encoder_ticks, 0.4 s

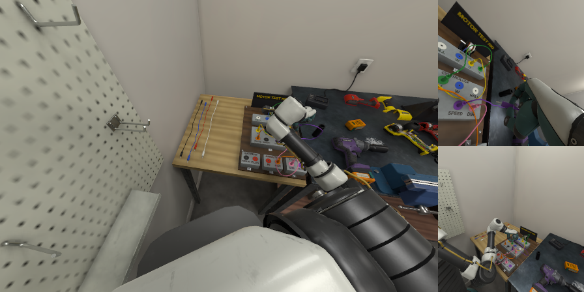R joints -2 48 117 -5 -106 54, 350 -532 192, -20 -36 -91, 55 -81 20, 0, tips 18 35 106, 19 56 108, 7 45 62, -10 43 55, -22 42 51. Torso joints 422. Base. Head -22 53. Camera 62 -33 666, 55 -22 -81, -37 -93 0
2030,2589,3385,1990,840,2666,0,18,35,106,19,56,108,7,45,62,-10,43,55,-22,42,51,422,0,0,2048,1799,2655

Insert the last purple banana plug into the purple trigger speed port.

1848,2628,3476,1901,813,2602,0,20,48,100,21,44,100,7,45,63,-11,43,55,-22,42,51,422,0,0,2048,1799,2655
